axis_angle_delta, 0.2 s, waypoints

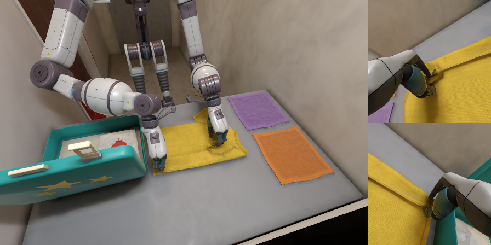R 737 -94 36, 4 -8 -100, 100 -8 5, 19, tips 21 31 153, 22 86 155, 9 54 93. L 703 179 37, 7 1 -100, -99 -14 -7, 19, tips 21 -30 153, 23 -85 154, 9 -54 92. Base. Camera 1086 -107 690, -61 21 -76, 31 95 2

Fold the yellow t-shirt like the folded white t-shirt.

right position: -0.1 0.0 0.8; rotation: -0.25 0.95 -0.18 1.3; gripper: 1.9; thumb: 0.0 0.0 0.0; index: 0.0 0.0 0.0; middle: 0.0 0.0 0.0
left position: -0.8 -0.1 -0.2; rotation: -0.26 0.72 0.64 1.2; gripper: 1.9; thumb: 0.0 0.0 0.0; index: 0.0 0.0 0.0; middle: 0.0 0.1 0.0
